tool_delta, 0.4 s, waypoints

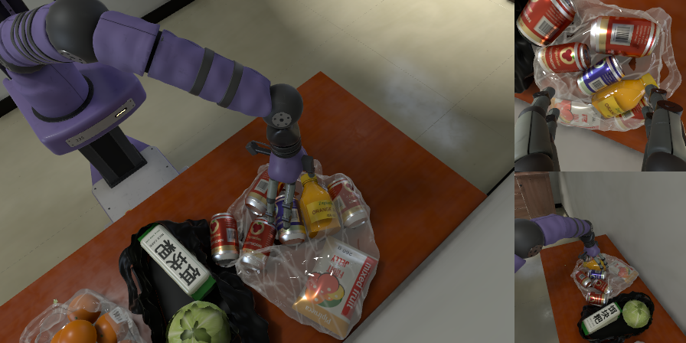R 8 760 355, 5 97 -22, 42 18 89, 126, tips 18 -74 147, 18 74 147, -18 74 147, -18 -74 147. Camera 1629, -8 87 48, 100 9 0

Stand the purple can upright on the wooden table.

R494489515486506463500t500500500i500500500m500500500r500500500
